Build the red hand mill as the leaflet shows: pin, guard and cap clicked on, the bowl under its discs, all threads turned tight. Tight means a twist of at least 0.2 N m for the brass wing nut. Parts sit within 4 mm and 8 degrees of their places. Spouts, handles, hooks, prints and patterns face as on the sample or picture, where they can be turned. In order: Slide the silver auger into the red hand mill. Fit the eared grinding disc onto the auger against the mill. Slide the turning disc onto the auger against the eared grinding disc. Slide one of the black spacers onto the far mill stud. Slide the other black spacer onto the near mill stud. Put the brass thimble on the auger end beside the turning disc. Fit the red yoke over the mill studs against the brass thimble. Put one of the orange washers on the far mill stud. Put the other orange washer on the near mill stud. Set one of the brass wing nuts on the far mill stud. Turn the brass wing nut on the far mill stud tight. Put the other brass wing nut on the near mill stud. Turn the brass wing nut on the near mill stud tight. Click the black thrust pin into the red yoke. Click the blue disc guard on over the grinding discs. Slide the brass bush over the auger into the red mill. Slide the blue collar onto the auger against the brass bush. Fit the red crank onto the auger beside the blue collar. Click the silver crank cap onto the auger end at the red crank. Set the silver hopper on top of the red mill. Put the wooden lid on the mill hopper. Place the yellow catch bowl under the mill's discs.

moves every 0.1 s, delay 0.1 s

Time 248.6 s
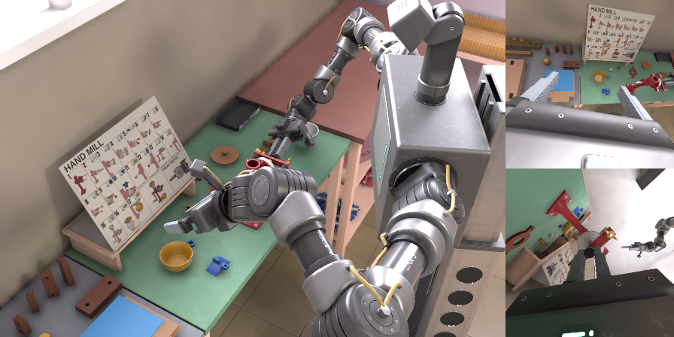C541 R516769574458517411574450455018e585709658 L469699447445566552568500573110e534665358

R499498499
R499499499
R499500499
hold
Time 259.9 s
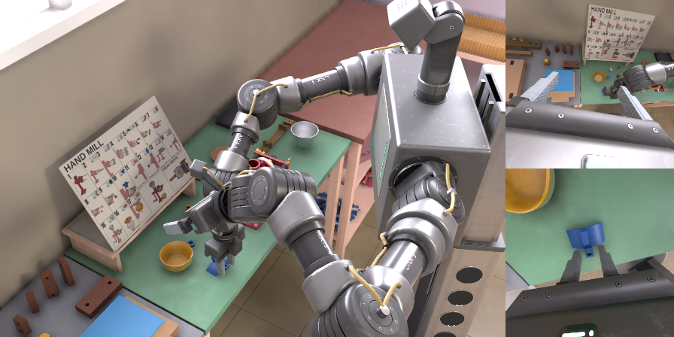C541 R482801497500600500559500581028e503704546 L469699447445566552568500573110e534665357

hold
hold
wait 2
R500489500
R500476500e496481504
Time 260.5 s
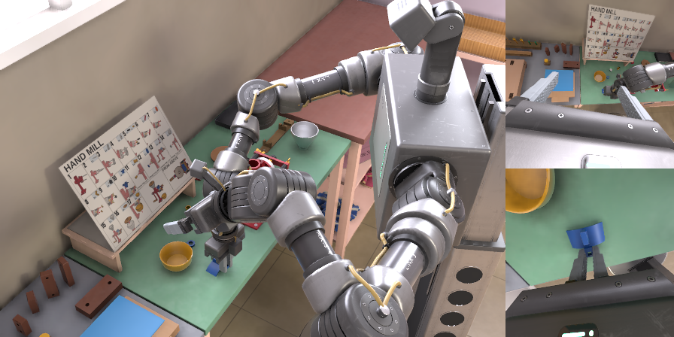C541 R482801497500600500559500581012e503704546 L469699447445566552568500573110e534665357

R500464503500502500500e495472509
R502458505500506500500
R503460508500510500500e496471514
R504466512500513500500e497470514 Le500501500
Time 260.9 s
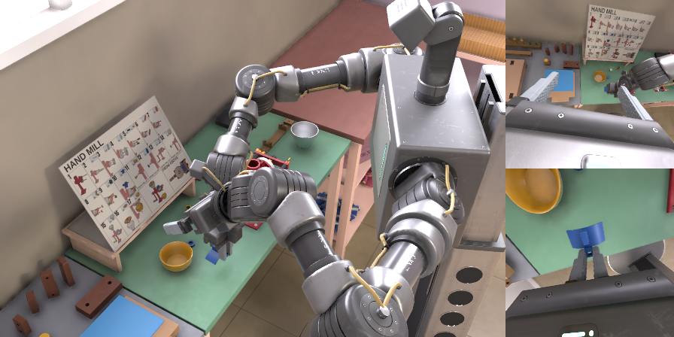C541 R482787497499600500562501578012e501694550 L469699447445565552568500573110e534665358

R504468514501516500500e498469516
R504469515501518500500e500468515
R505468516501519500500e502464514
R506468516500519500500e503467516
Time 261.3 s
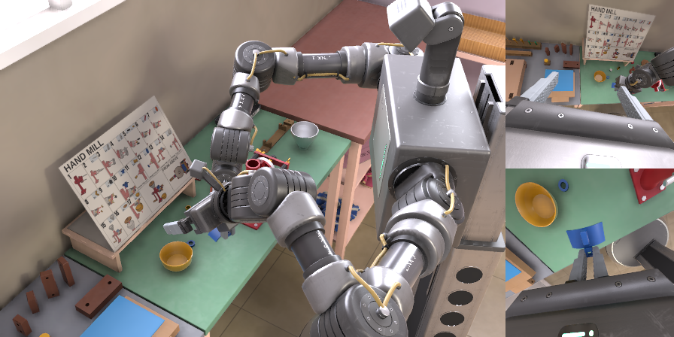C541 R484773503498600501579501562012e501680557 L469699447445566552568500573110e534665358

R505469517500519500500e504471516
R505468517501519500500e506469515
R505468517501519500500e507470514
R506469516501520500500e508470514
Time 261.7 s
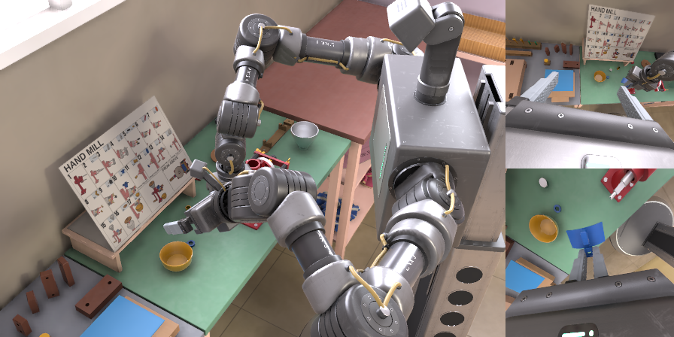C541 R487758511498600502594501534012e503663565 L469699447445566552568500573110e534665358

R506471518500520500500e509471516
R507474521500519500500e509476521
R510479526500519500500
R512484530500519500500
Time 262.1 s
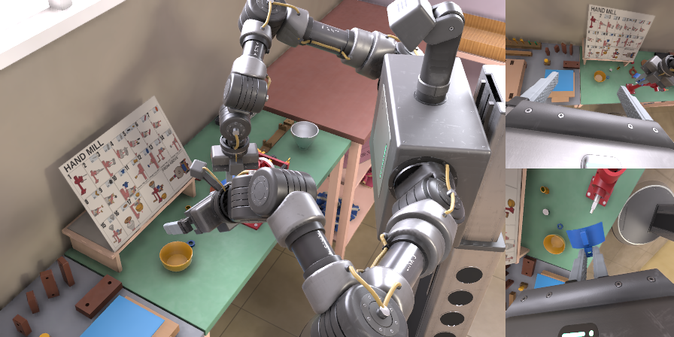C541 R489747518498600502600502509012e506655571 L469699447445565552568500573110e534665358

R514490535500519500500e511485533
R516495538499519499500e514485536
R519499543499519499500e514493543
R520503546499519499500e513502548
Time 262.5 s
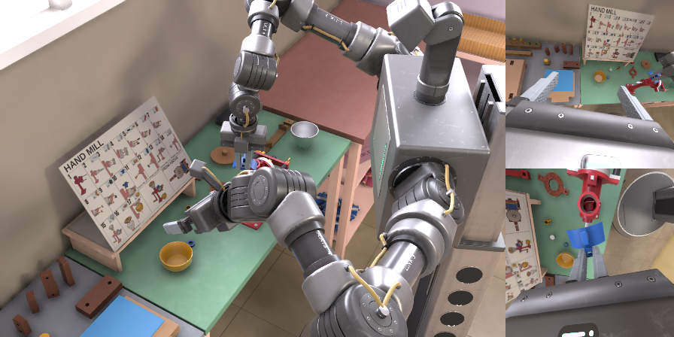C541 R495742532498600502598502480012e511649586 L469699447445566552569500573110e534665358

R519505545499518499500e514505546
R517507541499516499500
R513513531499512500500
R509519520500508500500
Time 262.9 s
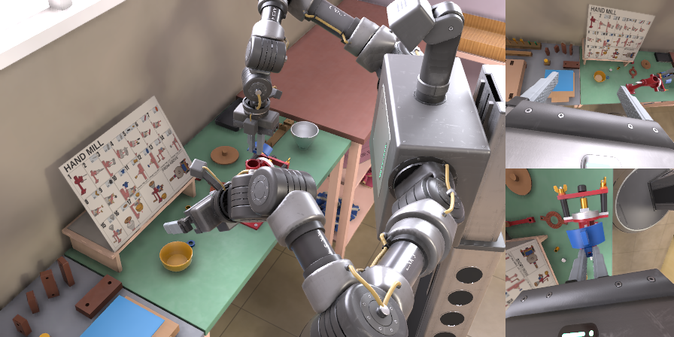C541 R503744551500600500589500455012e517651605 L469699447445566552569500573110e534665358

R505520510500504500500
R501516504
R500509501
hold
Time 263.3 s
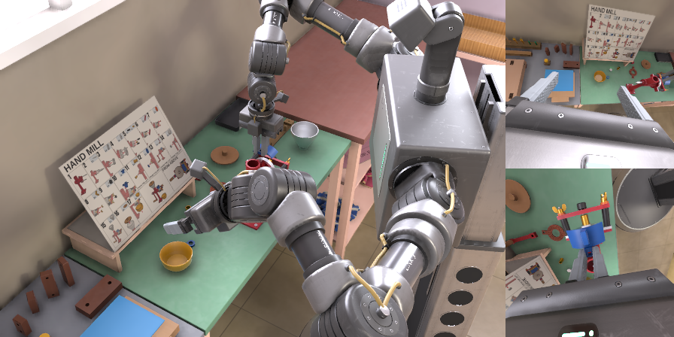C541 R505752557500600500586500448012e518657611 L469699447445566552568500573110e534665358

hold
R500500500
hold
hold
hold
